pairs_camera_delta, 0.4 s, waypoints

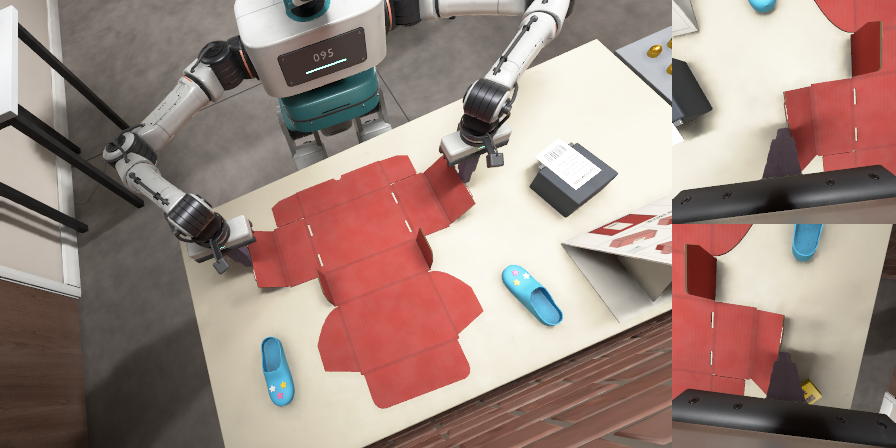R -212 87 876, 16 39 90, -93 36 1, 0. L 304 -112 867, 17 39 90, -93 36 2, 0. Base. Camera 1673, -17 -39 -91

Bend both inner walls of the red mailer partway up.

R: position x=+51 y=-31 z=-22 rotation rx=+0.4 ry=+0.4 rz=-0.6 | L: position x=-59 y=+13 z=-19 rotation rx=+0.0 ry=-0.2 rz=+0.1 grip=+1 | base forward=+0 left=+0 turn_left=+0.0
